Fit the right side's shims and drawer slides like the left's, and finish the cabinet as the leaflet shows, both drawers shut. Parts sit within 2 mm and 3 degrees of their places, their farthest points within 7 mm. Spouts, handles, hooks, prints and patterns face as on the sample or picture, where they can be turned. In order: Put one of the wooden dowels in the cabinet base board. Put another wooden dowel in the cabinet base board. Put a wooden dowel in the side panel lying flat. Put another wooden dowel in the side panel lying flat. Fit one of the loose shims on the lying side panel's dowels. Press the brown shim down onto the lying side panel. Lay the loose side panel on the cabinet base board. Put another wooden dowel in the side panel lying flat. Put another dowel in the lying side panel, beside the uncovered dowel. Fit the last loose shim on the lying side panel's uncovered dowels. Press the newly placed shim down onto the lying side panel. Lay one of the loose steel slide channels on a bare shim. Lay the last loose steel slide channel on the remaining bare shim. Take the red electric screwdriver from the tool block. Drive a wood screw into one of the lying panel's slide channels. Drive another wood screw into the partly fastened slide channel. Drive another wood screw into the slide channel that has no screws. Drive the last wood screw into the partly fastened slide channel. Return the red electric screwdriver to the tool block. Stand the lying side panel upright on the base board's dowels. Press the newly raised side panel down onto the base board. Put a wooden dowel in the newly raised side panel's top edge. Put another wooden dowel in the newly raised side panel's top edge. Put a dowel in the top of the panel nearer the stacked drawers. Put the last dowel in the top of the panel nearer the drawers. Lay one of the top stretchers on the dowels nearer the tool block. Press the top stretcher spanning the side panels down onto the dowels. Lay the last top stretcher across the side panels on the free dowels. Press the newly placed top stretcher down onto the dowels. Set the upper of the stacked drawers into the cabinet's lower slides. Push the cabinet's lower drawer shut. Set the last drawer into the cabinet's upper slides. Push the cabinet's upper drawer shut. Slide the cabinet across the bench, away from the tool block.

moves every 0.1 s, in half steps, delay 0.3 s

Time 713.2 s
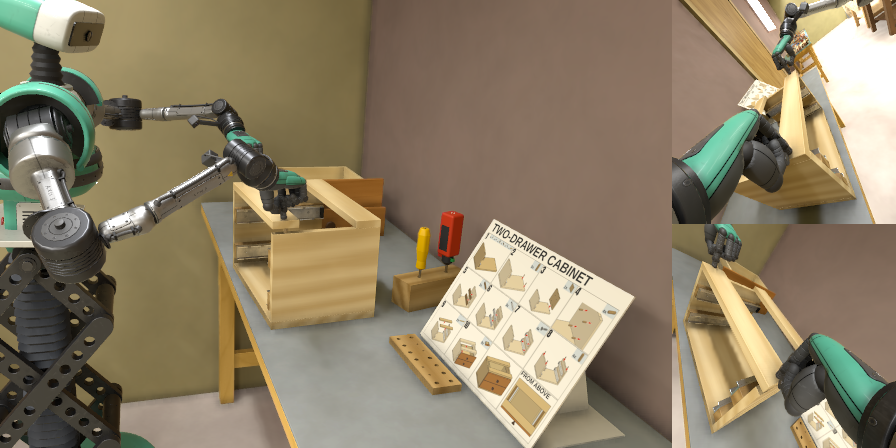C516 R476589575515595529545468583000t521544581i517547624m506544574r490540566l478539560e397582493 L445592663517594472449533580000t521456580i517452624m506457575r490460566l478461559e348564726

hold
hold
R502504499 L500504500
L500506500
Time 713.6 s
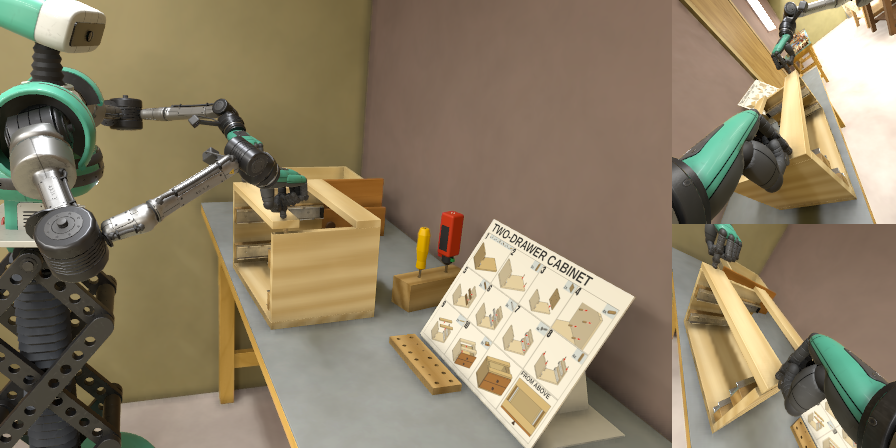C516 R476589575515595529545468583000t521544580i518546624m506544574r490540566l478539560e397582493 L445592663517594472449533580000t521456580i517452624m506457575r490460566l478461559e348564726

R500504500i500502501
R501502502
R504502502
R506502501i499503501
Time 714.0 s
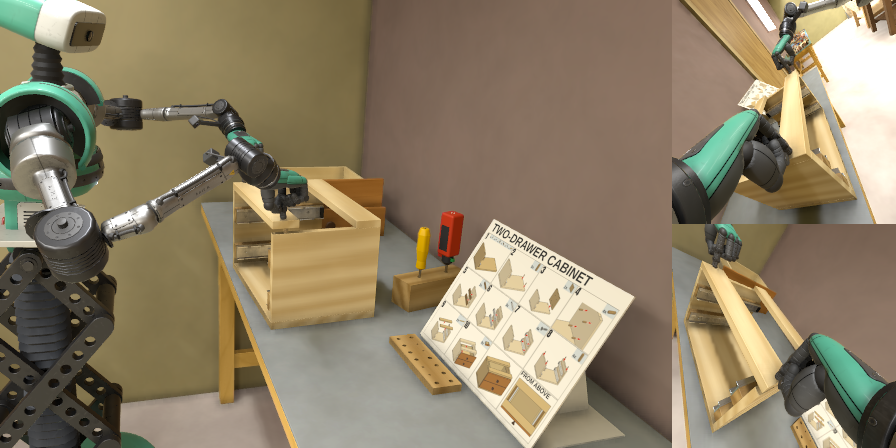C516 R476589574515595529545468583000t521544581i518545624m506544574r490540566l478539560e397582493 L445592663518594472449533580000t521456580i517452625m506457575r490460566l478461559e348564726

R506502501
R504502502
hold
hold
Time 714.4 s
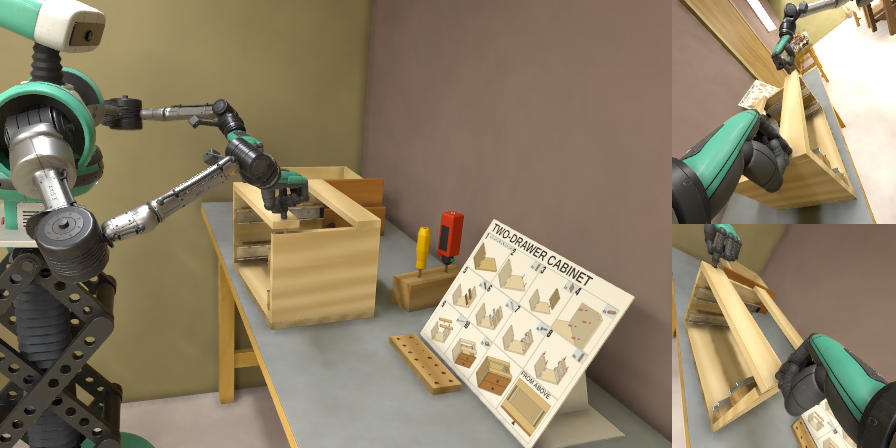C516 R477589575515595529545468583000t521544581i517547624m506544574r490540566l478539560e398583494 L445592663518594472449533580000t521456580i517452625m506457575r490460566l478461559e348564726

R504504502i499502501
hold
R504506502
R506506501i499503501
R507506502i499504501
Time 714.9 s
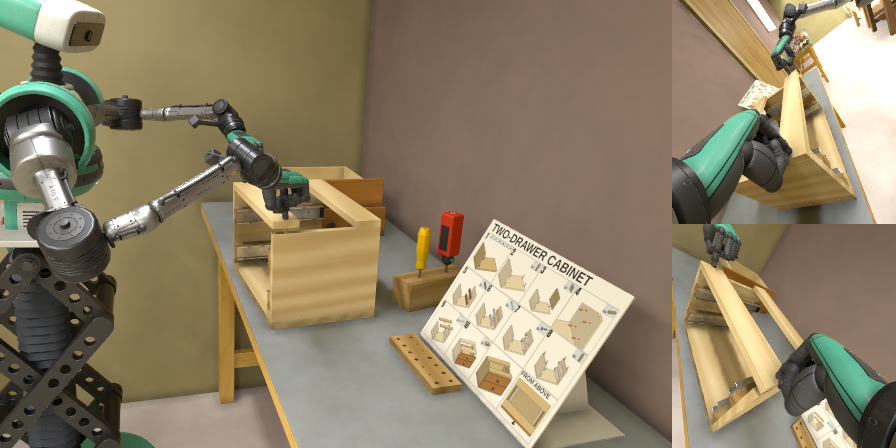C516 R477589575515595529545468583000t521544581i517547624m506544574r490540566l478539560e398583494 L445592663518594472449533580000t521456580i517452625m506457575r490460566l478461559e348564726

hold
Ri499504501
R503504500
hold
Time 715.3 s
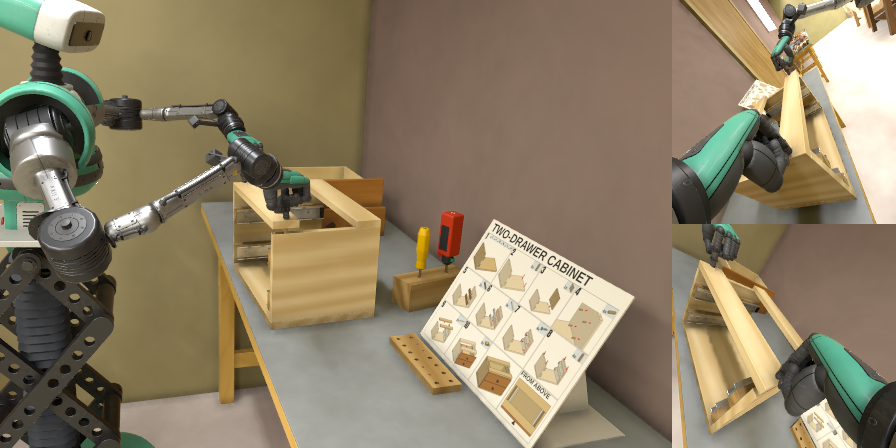C516 R478589575515595529545467583000t521544580i517546624m506544574r490540566l478539560e399583495 L445592664518594472449533580000t521456580i517452625m506457575r490460566l478461559e348564726

Ri499505502
Ri499506502 L500504500i500501500
R503500500 L500500500
R503496500 L500498500
R503494500
Ri500499500 L500498500
